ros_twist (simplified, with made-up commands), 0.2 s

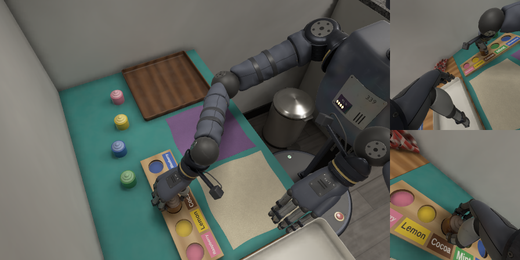R 685 -53 50, 0 0 -100, 100 -3 0, 42, tips 15 19 124, 21 76 125, 4 76 125, -12 70 122, -28 73 109. L 456 142 219, 0 0 -100, -100 0 0, 96, tips 15 12 123, 21 -106 124, 4 -106 125, -13 -107 122, -28 -104 102. Base. Camera 768 231 837, -27 -50 -82, -88 47 0

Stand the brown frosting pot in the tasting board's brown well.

right_twist: {linear: {x: 0.002, y: 0.000, z: -0.025}, angular: {x: 0.00, y: 0.00, z: 0.00}}
right_gripper: {position: 0.027}
right_thumb: {thumb_x: 0.000, thumb_y: 0.000, thumb_z: 0.000}
right_index: {index_x: 0.000, index_y: 0.000, index_z: 0.000}
right_middle: {middle_x: 0.000, middle_y: 0.000, middle_z: 0.000}
right_ring: {ring_x: 0.000, ring_y: 0.000, ring_z: 0.000}
right_little: {little_x: 0.000, little_y: 0.000, little_z: 0.000}
left_twist: {linear: {x: 0.000, y: 0.000, z: 0.000}, angular: {x: 0.00, y: 0.00, z: 0.00}}
left_gripper: {position: 0.096}
left_thumb: {thumb_x: 0.000, thumb_y: 0.000, thumb_z: 0.000}
left_index: {index_x: 0.000, index_y: 0.000, index_z: 0.000}
left_middle: {middle_x: 0.000, middle_y: 0.000, middle_z: 0.000}
left_ring: {ring_x: 0.000, ring_y: 0.000, ring_z: 0.000}
left_little: {little_x: 0.000, little_y: 0.000, little_z: 0.000}
cmd_vel: {linear: {x: 0.000, y: 0.000}, angular: {z: 0.00}}
